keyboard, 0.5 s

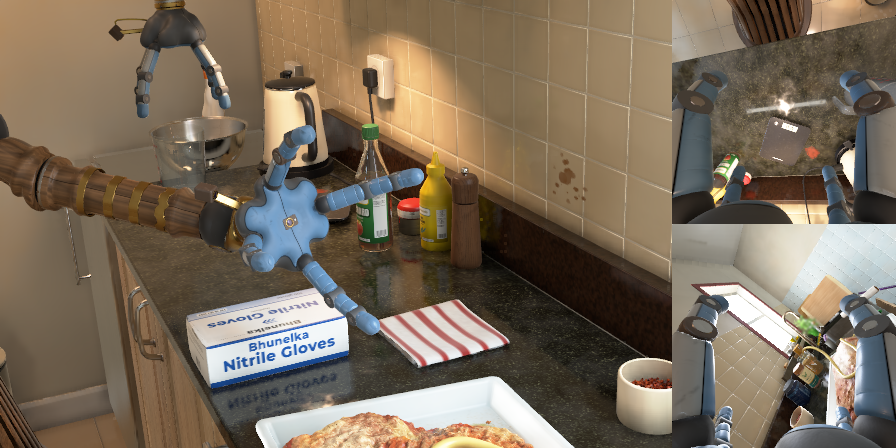R -23 389 1082, 57 -26 -78, 29 95 -10, 195, tips 0 -109 179, 109 0 179, 0 138 161, -138 0 161. L -335 411 1910, 2 100 -9, -84 6 53, 195, tips 0 110 179, 110 0 179, 0 -110 179, -110 0 179. Camera 674, -2 34 94, 100 6 0

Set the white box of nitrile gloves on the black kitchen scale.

R> a17 f1 w50 k15 q18 j20 L> a18 w14
